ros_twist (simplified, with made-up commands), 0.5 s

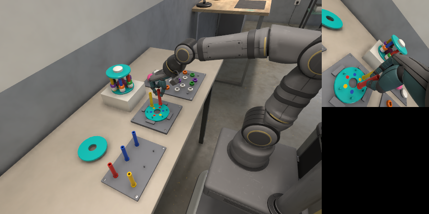R 432 -6 118, 1 1 -100, 100 -1 1, 2, tips 13 28 104, 13 48 106, 6 38 55. Base. Camera 163 454 545, 36 -63 -68, -90 -44 -7

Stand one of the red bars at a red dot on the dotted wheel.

twist: {linear: {x: 0.015, y: -0.037, z: -0.044}, angular: {x: 0.00, y: -0.01, z: 0.00}}
gripper: {position: 0.000}
thumb: {thumb_x: 0.000, thumb_y: -0.002, thumb_z: 0.001}
index: {index_x: 0.000, index_y: 0.005, index_z: 0.001}
middle: {middle_x: 0.000, middle_y: -0.001, middle_z: 0.007}
cmd_vel: {linear: {x: 0.000, y: 0.000}, angular: {z: 0.000}}
